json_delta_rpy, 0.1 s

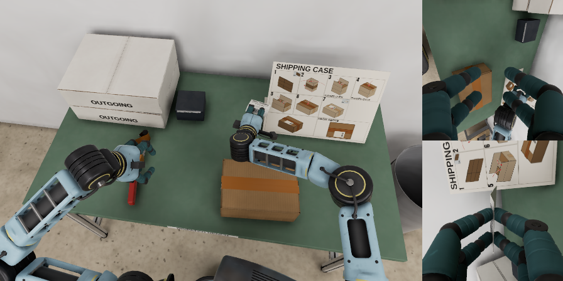R 682 -36 226, 87 -24 -42, -41 11 -91, 0, tips 18 -5 130, 19 5 130, -19 4 131, -19 -5 130. L 396 269 379, 50 -20 -84, 86 0 51, 28, tips 19 22 131, 19 -22 131, -19 -23 131, -19 22 131. Base. Camera 72 50 1062, 50 6 -86, 8 -100 -2

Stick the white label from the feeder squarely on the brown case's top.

{"right": {"position": {"x": 0.0, "y": 0.9, "z": 0.0}, "thumb": {"thumb_x": -0.1, "thumb_y": -0.5, "thumb_z": 1.2}}, "left": {"position": {"x": 0.0, "y": 1.0, "z": -0.3}}}
